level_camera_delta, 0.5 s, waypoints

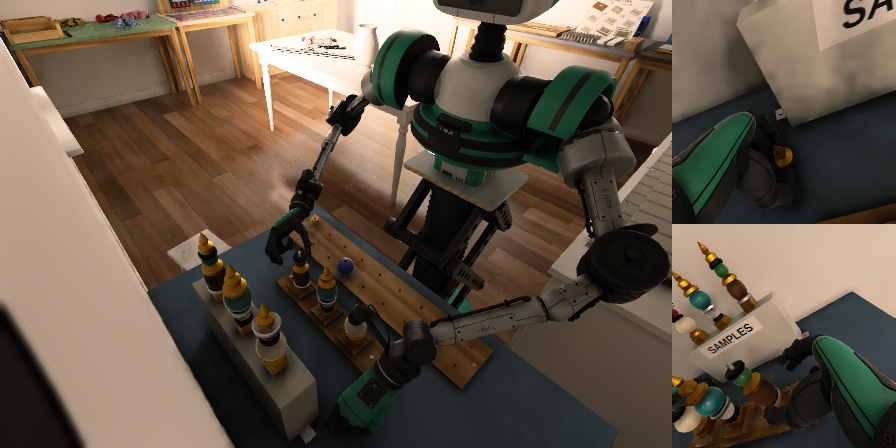R -103 620 595, 34 34 -88, -93 1 -36, 57, tips 15 11 125, 24 83 125, 6 82 125, -10 40 66, -21 39 60. L 19 706 267, -22 96 16, 66 3 75, 16, tips 17 -25 105, 17 -69 107, 6 -44 73, -10 -40 65, -21 -39 59. Base. Camera 702, 0 66 76, 100 -1 0

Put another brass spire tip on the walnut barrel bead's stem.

R500500500500500500501t500500500m500500500r500500500l500500500 L500501500500500500484t501488496i502514496m500500498r500500498l501500498 B500500500
